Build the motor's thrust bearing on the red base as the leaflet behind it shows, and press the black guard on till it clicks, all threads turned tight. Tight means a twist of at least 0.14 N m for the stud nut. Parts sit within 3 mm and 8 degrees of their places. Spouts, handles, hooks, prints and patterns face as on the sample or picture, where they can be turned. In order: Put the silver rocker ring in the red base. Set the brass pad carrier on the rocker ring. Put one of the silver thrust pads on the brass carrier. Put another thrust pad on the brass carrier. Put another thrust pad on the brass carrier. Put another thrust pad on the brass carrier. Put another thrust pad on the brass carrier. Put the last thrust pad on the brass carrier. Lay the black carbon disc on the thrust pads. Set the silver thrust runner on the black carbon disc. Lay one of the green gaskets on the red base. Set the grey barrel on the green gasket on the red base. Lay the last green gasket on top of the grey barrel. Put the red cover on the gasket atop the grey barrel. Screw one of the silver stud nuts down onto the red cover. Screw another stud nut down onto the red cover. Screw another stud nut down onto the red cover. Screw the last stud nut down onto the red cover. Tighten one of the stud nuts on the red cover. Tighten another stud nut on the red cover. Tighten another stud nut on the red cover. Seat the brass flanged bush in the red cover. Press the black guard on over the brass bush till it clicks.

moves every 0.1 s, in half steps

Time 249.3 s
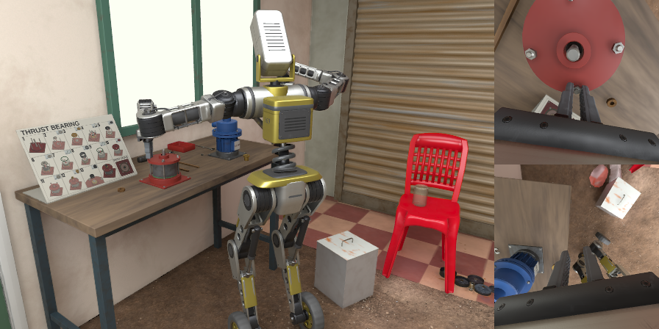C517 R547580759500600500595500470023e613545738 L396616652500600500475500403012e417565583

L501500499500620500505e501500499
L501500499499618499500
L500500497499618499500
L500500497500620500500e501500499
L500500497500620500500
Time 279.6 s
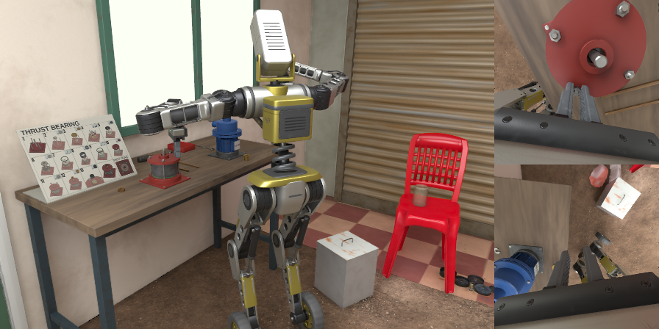C517 R547580759500600500595500470023e613545738 L425616656500600500473500596012e416563585

L501500501500620500500e499500501
L501500501500620500500
L501500501500620500500
L501500501500620500500
L501500501500620500500e499500499
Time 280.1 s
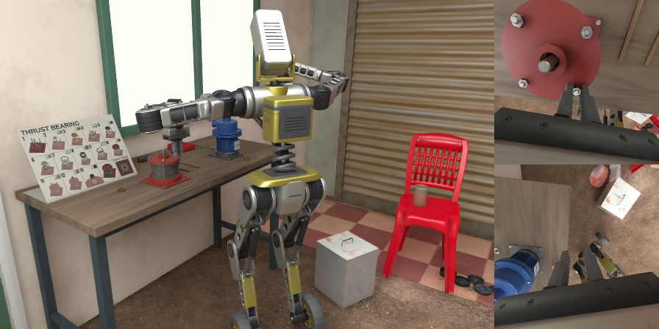C517 R547580759500600500595500470023e613545738 L425616656500600500573500568012e416562585

L500500500500612500500
L500500500500570500500
L500500500500526500500
hold
hold
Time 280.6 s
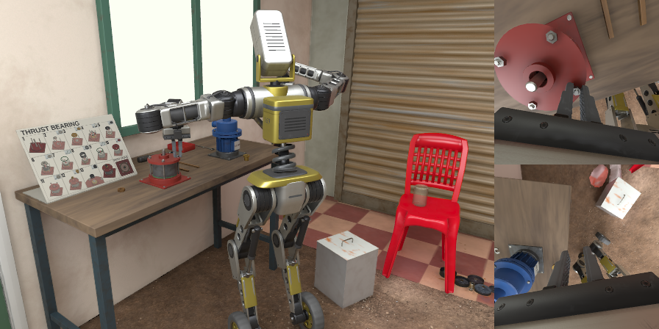C517 R547580759500600500595500470023e613545738 L425616656500600500595500532012e416562585

L500500500500496500510
L500500500500484500508
L500500500500446500500e501506499
L500500500500406500500
L500500500500386500500
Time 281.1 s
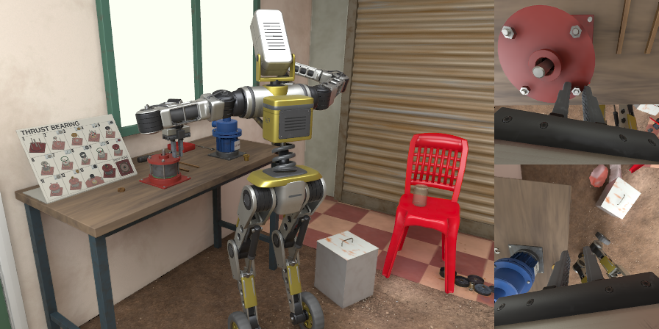C517 R547580759500600500595500470023e613545738 L425616656500600500569500572020e416562585

L500500500500382500500e500502500
L500500500500382500500
L500500500500382500500e501508499
L500500500500382500500
L500500500500382500500
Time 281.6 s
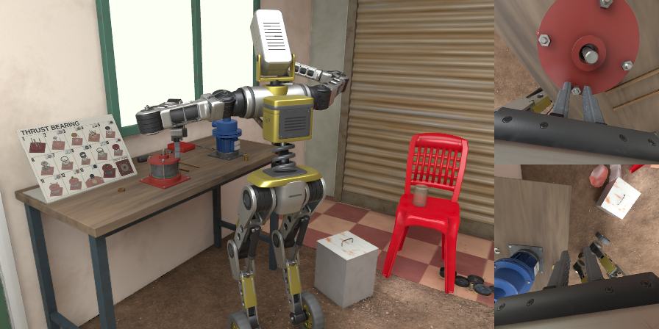C517 R547580759500600500595500470023e613545738 L425616656500600500469500595020e416563585

L500500500500382500500e500502500
L500500500500380500500
L500500500500380500500
L500500500500382500500e501506499
L500500500500382500500
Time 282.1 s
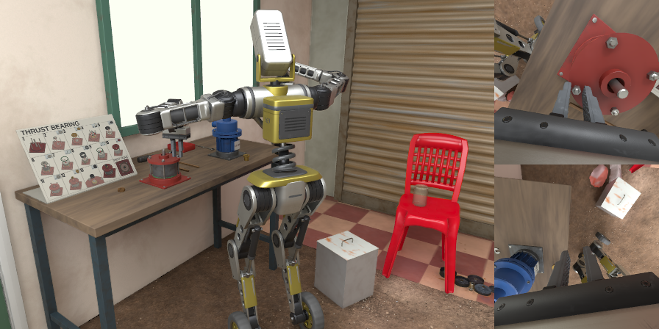C517 R547580759500600500595500470023e613545738 L425616656500600500402500517020e416563585

L500500500500382500500
L500500500500382500500e500500500
L500498500500382500500
L500498500500382500500e501508499
L500500500500382500500
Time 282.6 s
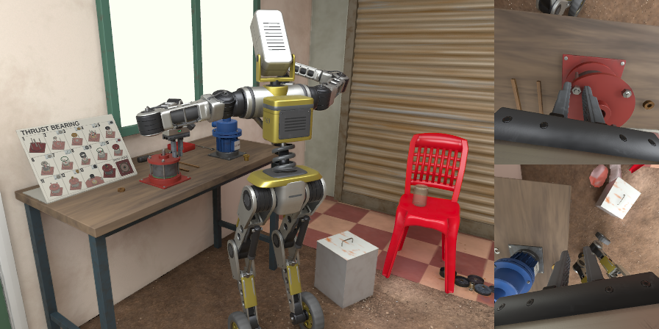C517 R547580759500600500595500470023e613545738 L425616656500600500438500421020e416564585

L501500501500380500500
L500500500499380499500e500504500
L500500500499382499500
L500500500500382500500
L500500500499382501500e499504501
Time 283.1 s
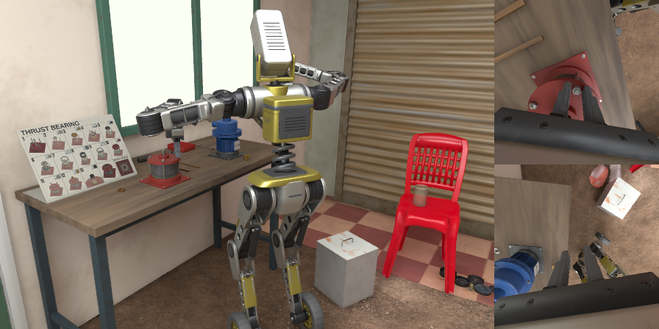C517 R547580759500600500595500470023e613545738 L425616656500600500541500409020e416564585

L500500500499390501500
L500500500500430500500
L500500500500472500500
L500500500
hold
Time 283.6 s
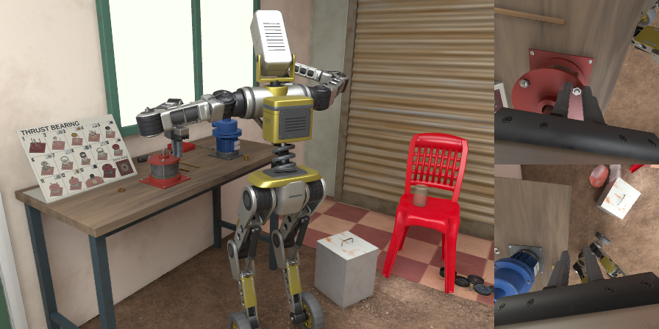C517 R547580759500600500595500470023e613545738 L425616656500600500575500434020e416565585

L500500500500510500489
L500500500500550500500
L500500500500592500500e500500497
L500500500500614500500
L500500500500618500500e500500500
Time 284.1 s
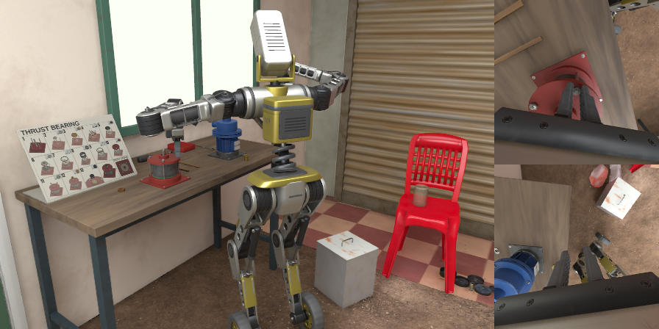C517 R547580759500600500595500470023e613545738 L425616656500600500529500404012e416564585

L499500501500620500497
L499500501501620499505e501500499
L499500501501620499500
L499500501500620500500e499498501
L499500501501620501500
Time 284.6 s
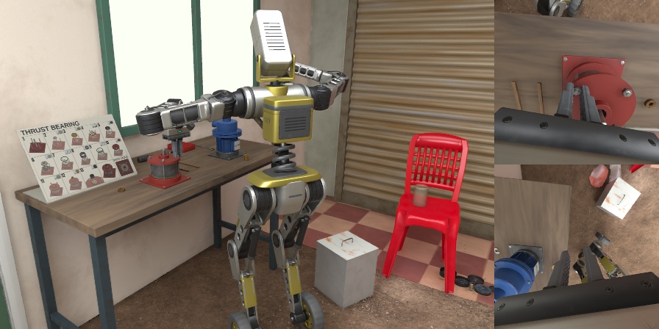C517 R547580759500600500595500470023e613545738 L425616656500600499421500439012e416564585

L499500501503618500500e503502497
L500500503501618499500
L500500503500620500500e497500500
L500500503501620501500
L500500503503620500500
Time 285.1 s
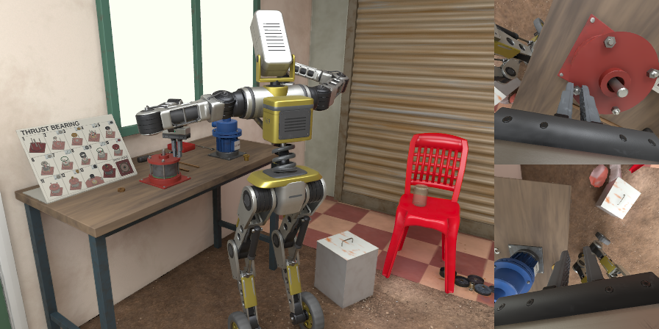C517 R547580759500600500595500470023e613545738 L425616656500600500409500542012e416563585

L501500501501620499500e501500499
L501500501501620499500
L501500501501618499500
L501500501500618500500e499498499
L501500501500620500500
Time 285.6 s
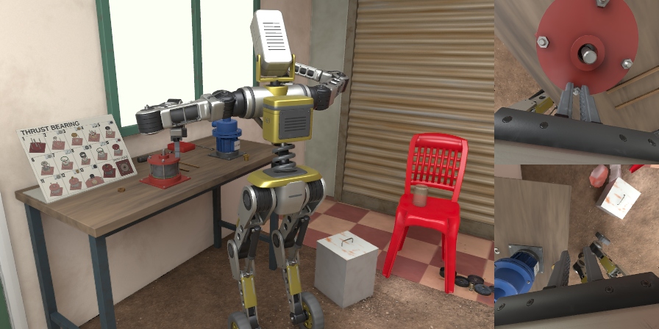C517 R547580759500600500595500470023e613545738 L425616656500600500495500600012e416563585

L501500501501620499500
L501500501501620499500e501502499
L501500501500620500500
L501500501500620500500
L500500500500612500500e500500497
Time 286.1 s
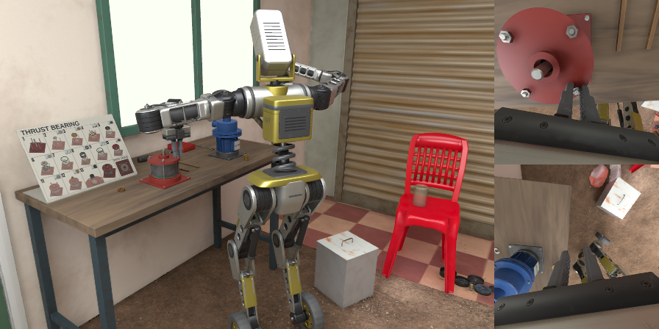C517 R547580759500600500595500470023e613545738 L425616656500600500586500551012e416562585

L500500500501570499500
L500500500500526500500
L500500500500504500500
hold
L500500500500500500510
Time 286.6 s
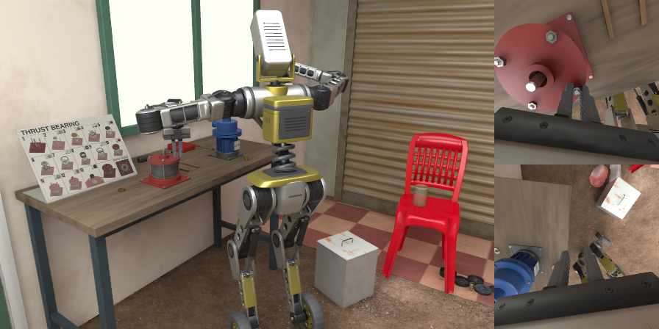C517 R547580759500600500595500470023e613545738 L425616656500600500595500532012e416562585

L500500500500496500508
L500500500500484500500
L500500500500446500500
L500500500500406500500e501506499
L500500500500386500500
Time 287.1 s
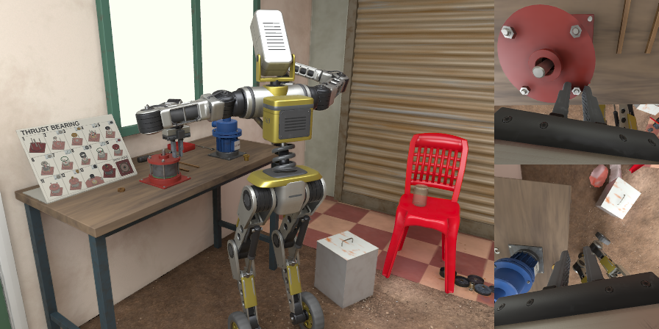C517 R547580759500600500595500470023e613545738 L425616656500600500569500572020e416562585

L500500500500382500500
L500500500500382500500e500500500
L500500500500382500500
L500500500500382500500e501508499
L500500500500382500500
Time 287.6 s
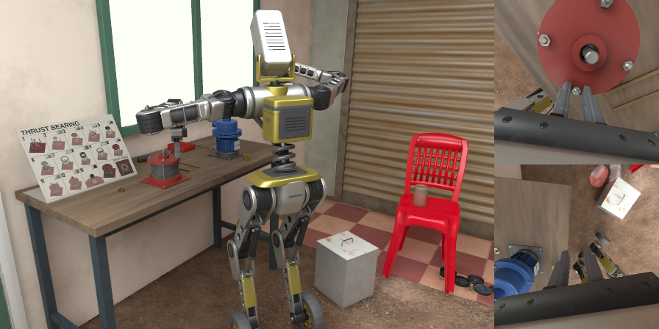C517 R547580759500600500595500470023e613545738 L425616656500600500469500595020e416563585

L500500500500380500500
L500500500500380500500e500500503
L500500500500382500500
L500500500500382500500e501508499
L500500500500382500500
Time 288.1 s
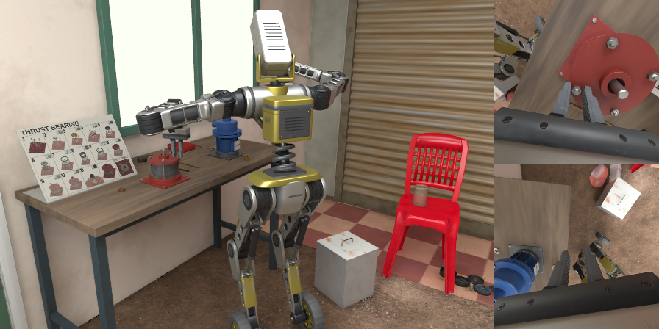C517 R547580759500600500595500470023e613545738 L425616656500600500401500517020e416564585

L500500500500382500500
L500500500500382500500e500500500
L501500501500382500500
L500500500500382500500e501506501
L500500500500380500500
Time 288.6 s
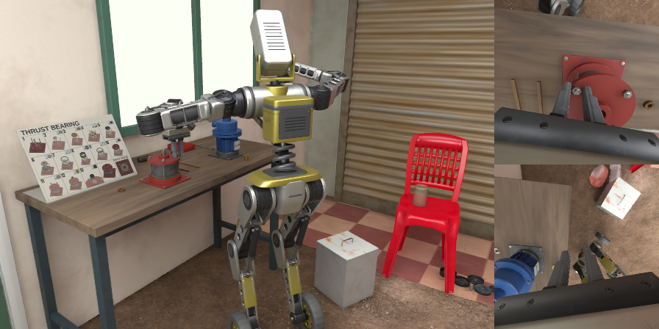C517 R547580759500600500595500470023e613545738 L425616656500600500438500421020e416564585

L500500500500380500500
L500500500499382499500e499502501
L500500500500382500500
L500500500500382500500e501506499
L500500500500382500500
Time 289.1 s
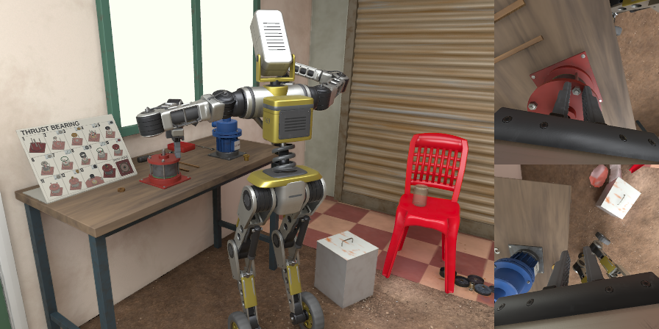C517 R547580759500600500595500470023e613545738 L425616656500600500541500409020e416565585

L499500501500388500500e500504503
L500500500499430499500
L500500500500474500500
L500500500500496500500
hold
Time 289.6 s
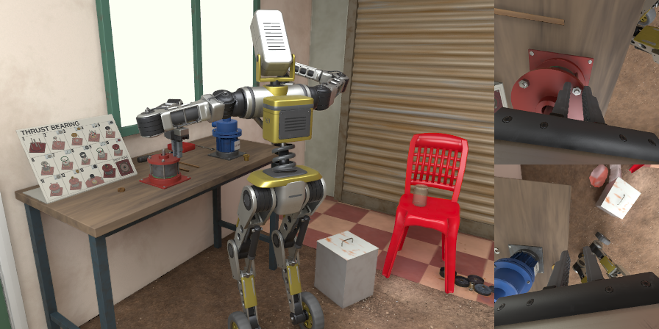C517 R547580759500600500595500470023e613545738 L425616656500600500575500434020e416565585

L500500500500508500489
L500500500500548500500
L500500500500592500500e499496501
L500500500500616500500
L500500500500620500500e500502500
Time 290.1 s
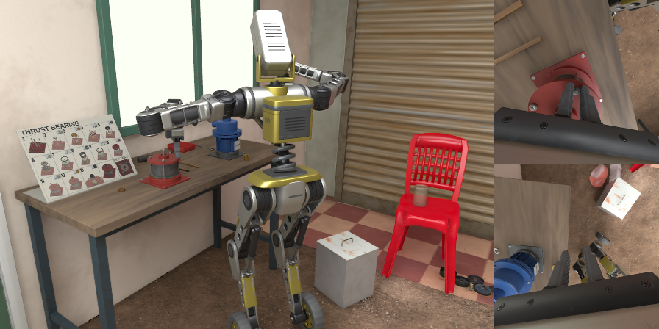C517 R547580759500600500595500470023e613545738 L425616656500600500518500402012e416564585

L499500501500620500500
L499500501500618500500
L499500501503618500500e503502497
L499500501503620500500
L499500501503620500500
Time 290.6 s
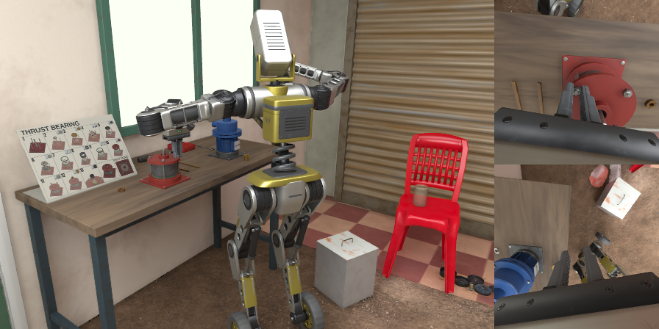C517 R547580759500600500595500470023e613545738 L425616656501600500421500439012e416564585

L499500501500620500500e499500501
L499500501500620500500
L500500503501620501500
L500500503503618500500e500496500
L500500503501618499500
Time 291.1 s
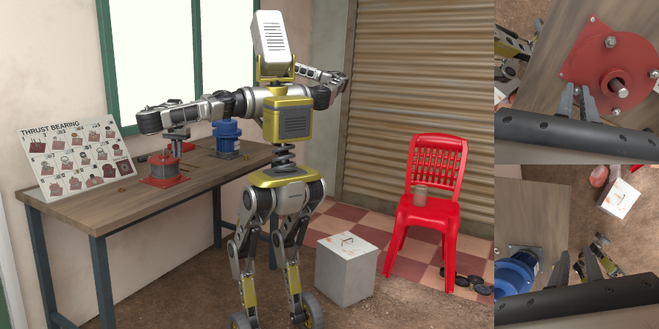C517 R547580759500600500595500470023e613545738 L425616656500600500409500541012e416563585

L501500501500620500500e500504500
L501500501500620500500
L501500501501620499500
L501500501501620499500
L501500501501618499500e501502499
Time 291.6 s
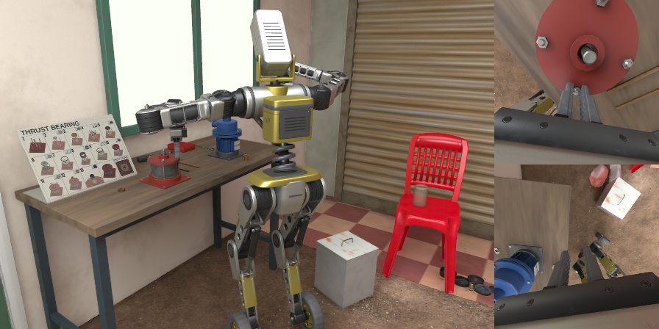C517 R547580759500600500595500470023e613545738 L425617656500600500495500600012e416562585

L501500501501618499500
L501500501501620499500
L501500501500620500500e499500501
L501500501500620500500
L500500500500612500500
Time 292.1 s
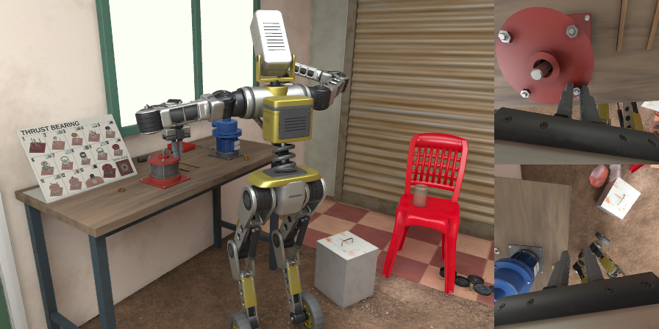C517 R547580759500600500595500470023e613545738 L425617656500600500586500551012e416562585

L500500500501572499500
hold
L500500500500504500500
hold
L500500500500498500510
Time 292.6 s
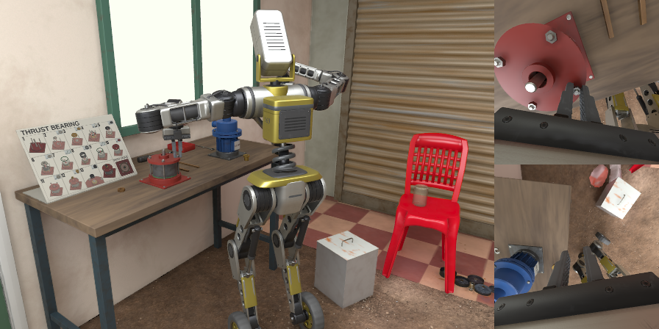C517 R547580759500600500595500470023e613545738 L425617656500600500595500531017e416562585

L500500500500496500508
L500500500500486500500
L500500500500446500500e501508501
L500500500500406500500
L500500500500386500500
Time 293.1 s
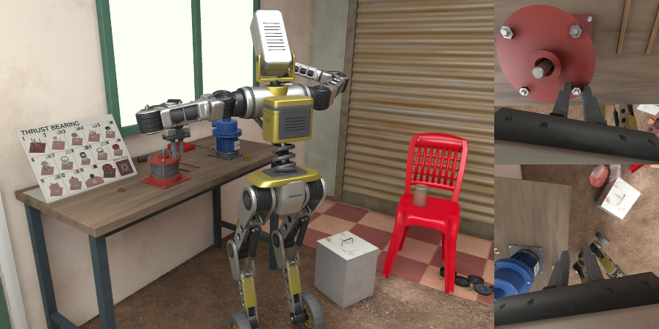C517 R547580759500600500595500470023e613545738 L425617656500600500570500572020e416562585

L500500500500382500500e500500503
L501500501500382500500
L500500500500382500500e501506499
L500500500500382500500
L500500500500380500500
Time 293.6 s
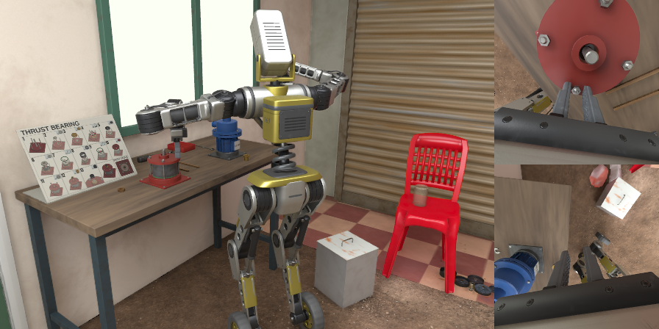C517 R547580759500600500595500470023e613545738 L425617656500600500469500595020e416563585

L500500500499380499500e500506500
L500500500500382500500
L500500500500382500500
L500500500500382500500e500500500
L500500500500382500500
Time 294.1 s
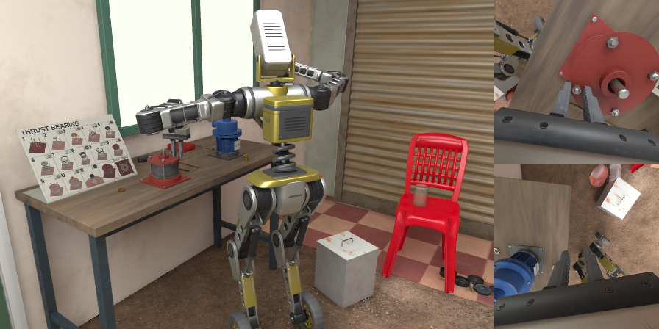C517 R547580759500600500595500470023e613545738 L425617656500600500402500518020e416563585

L500500500500382500500e501506499
L500500500499380499500
L500500500500380500500e500502500
L500500500500382500500
L500498500500382500500e501506501
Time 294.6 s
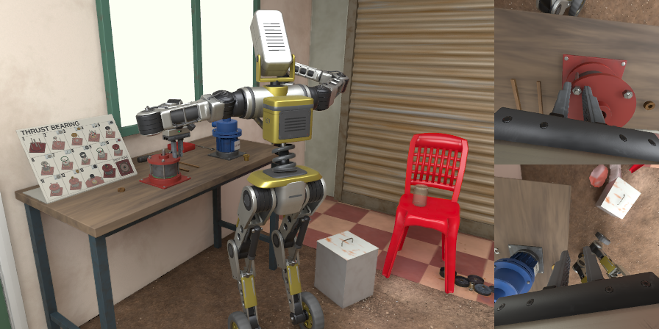C517 R547580759500600500595500470023e613545738 L425616656500600500439501421020e416564585

L500498500499382499500
L500500500500382500500e501504501
L500500500499382501500
L500500500500382500500e501504501
L500500500500380500500
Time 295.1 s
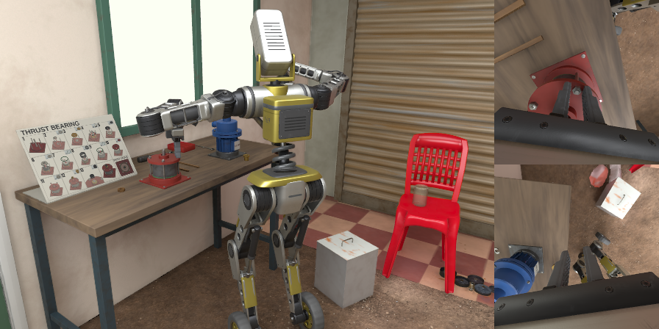C517 R547580759500600500595500470023e613545738 L425616656500600500541500409020e416564585

L500500500500388500500e500504500
L500500500500430500500
L500500500499474499500
hold
L500500500500500500500
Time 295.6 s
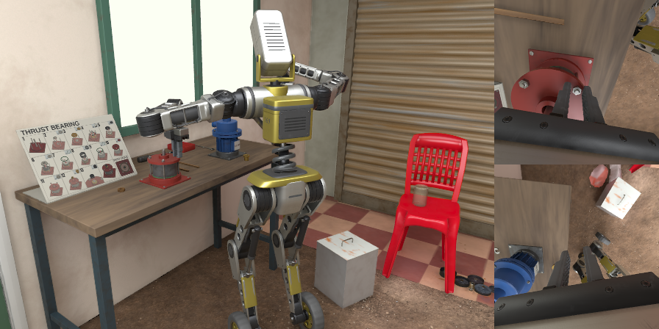C517 R547580759500600500595500470023e613545738 L425616656501600500575499434020e416565585

hold
L500500500500500500480
hold
hold
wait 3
L500500500500548500500
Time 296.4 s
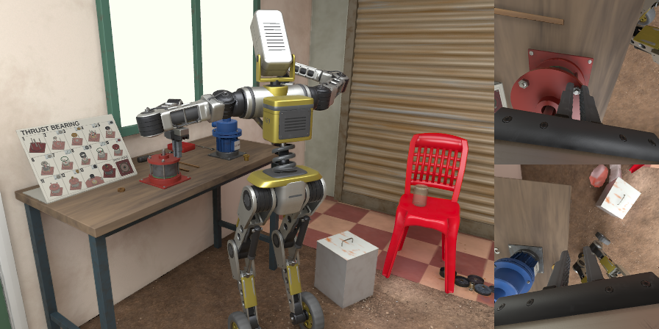C517 R547580759500600500595500470023e613545738 L425616656500600500575500434012e416565585

L500500500500596500500e500500500
L500500500500616500500
L499500501500618500500
L499500501500618500500e499500499
L499500501501618499500
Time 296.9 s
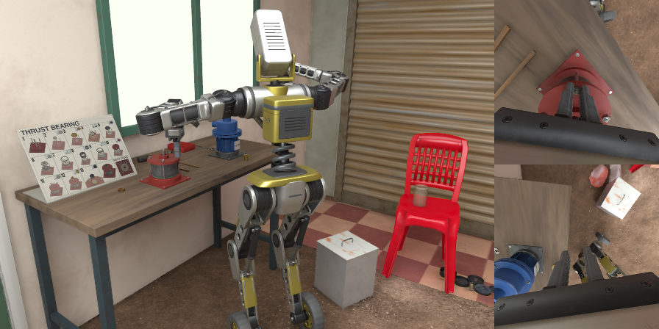C517 R547580759500600500595500470023e613545738 L425616656500600499487500401012e416564585

L499500501501618499500
L499500501503618500500e503502500
L499500501503618500500
L499500501503618500500
L500500503501616499500e499496501
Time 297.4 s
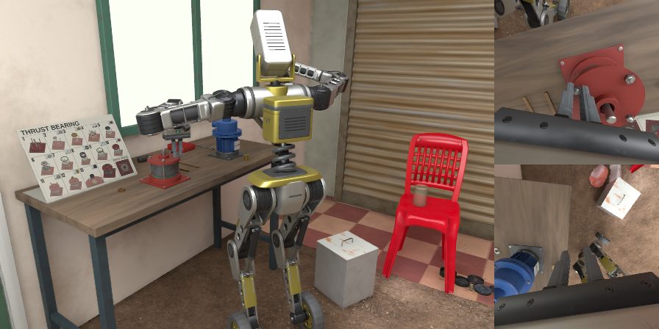C517 R547580759500600500595500470023e613545738 L425616656500600500406500465012e416563585

L500500503500616500500
L500500503501618499500e500502500
L500500503501618499500
L500500503501618499500
L501500501501618499500e501502499
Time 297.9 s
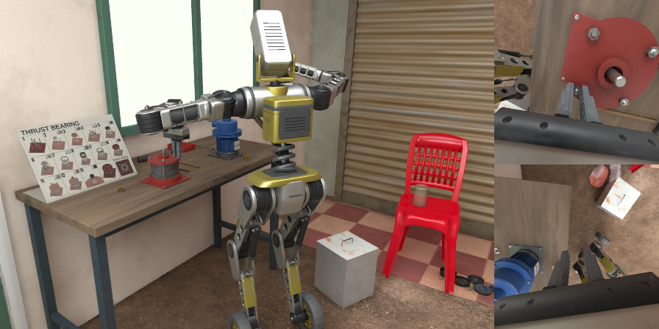C517 R547580759500600500595500470023e613545738 L425616656500600499424501565012e416563585

L501500501501618499500
L501500501501618499500
L501500501501618499500e501502499
L501500501501614499500
L501500501501598499500
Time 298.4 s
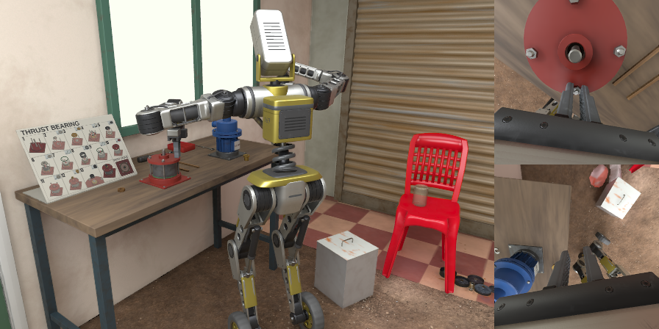C517 R547580759500600500595500470023e613545738 L425617656500600500520500598012e416563585

L501500501500580500500
L501500501500572500500
L501500501500566500500e499500501
L500500500500544500500
hold
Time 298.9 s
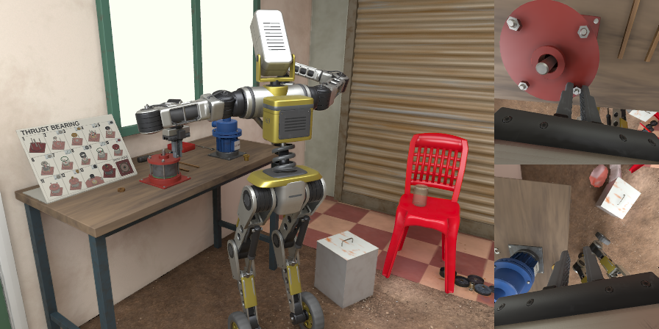C517 R547580759500600500595500470023e613545738 L425617656500600500570500571013e416562585

hold
hold
L500500500500502500511
hold
hold
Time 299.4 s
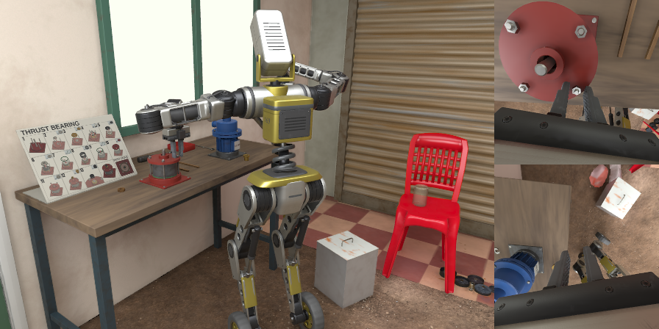C517 R547580759500600500595500470023e613545738 L425617656500600500572500570024e416562585

hold
hold
hold
L494470500500490500500
L485438498500476500500
L472422496500458500500
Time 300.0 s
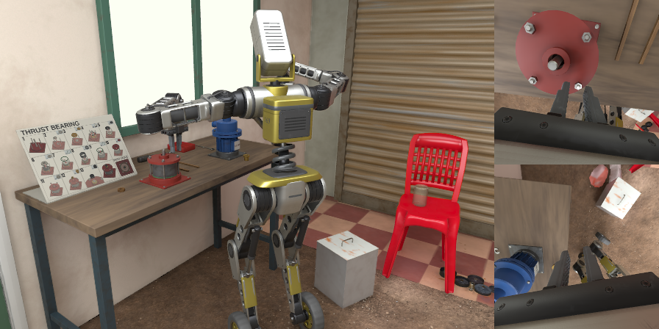C517 R547580759500600500595500470023e613545738 L423608656500600500563500577024e416562585

L463420495500444500500e495506507
L459428494500436500500
L456440494500434500500
L456462494500434500500
L458482495500434500500
